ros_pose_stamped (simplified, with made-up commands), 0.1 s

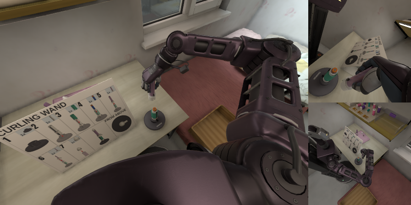R 392 -63 989, 1 0 -100, -24 97 -1, 18, tips 12 23 104, 18 53 105, 4 53 105, -11 48 102, -23 50 92. Base. Camera 116 -16 1355, 49 -10 -87, -20 -98 0
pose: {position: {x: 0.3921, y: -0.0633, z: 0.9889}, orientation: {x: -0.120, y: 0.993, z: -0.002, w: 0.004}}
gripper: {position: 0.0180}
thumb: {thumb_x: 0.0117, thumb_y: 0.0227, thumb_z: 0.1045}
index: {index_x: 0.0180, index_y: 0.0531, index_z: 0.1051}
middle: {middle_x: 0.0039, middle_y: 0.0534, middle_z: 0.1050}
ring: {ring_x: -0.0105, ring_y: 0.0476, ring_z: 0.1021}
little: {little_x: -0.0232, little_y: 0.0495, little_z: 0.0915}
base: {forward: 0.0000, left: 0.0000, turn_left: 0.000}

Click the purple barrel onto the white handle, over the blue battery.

pose: {position: {x: 0.3470, y: -0.0632, z: 0.9996}, orientation: {x: -0.155, y: 0.988, z: -0.010, w: 0.001}}
gripper: {position: 0.0032}
thumb: {thumb_x: 0.0128, thumb_y: 0.0397, thumb_z: 0.0993}
index: {index_x: 0.0174, index_y: 0.0435, index_z: 0.1021}
middle: {middle_x: 0.0041, middle_y: 0.0471, middle_z: 0.1023}
ring: {ring_x: -0.0106, ring_y: 0.0480, ring_z: 0.1021}
little: {little_x: -0.0231, little_y: 0.0500, little_z: 0.0916}
